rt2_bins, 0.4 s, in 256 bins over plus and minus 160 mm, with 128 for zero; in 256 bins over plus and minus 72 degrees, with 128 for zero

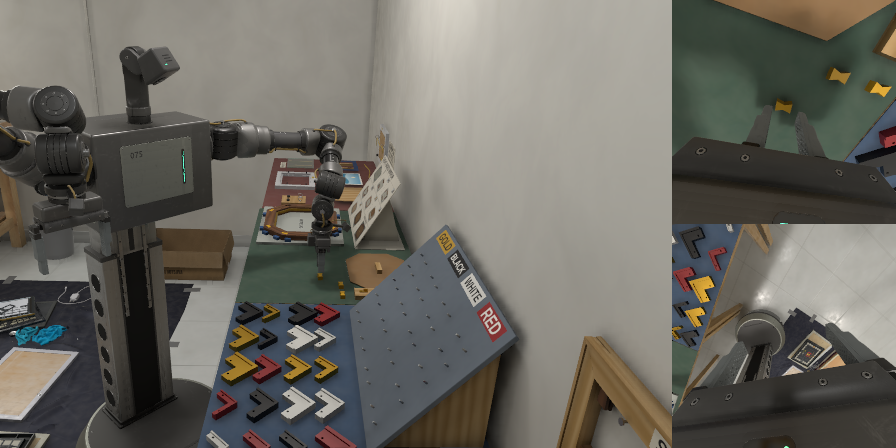R 450 -374 1171, 0 0 -100, 0 -100 0, 110. L 355 437 849, 0 0 -100, 76 -66 0, 33. Base. Camera 1445 -761 1643, -61 70 -37, 74 67 5

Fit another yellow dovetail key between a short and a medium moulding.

0 128 128 128 128 128 128 0 128 129 111 128 128 128 178 128 128 128
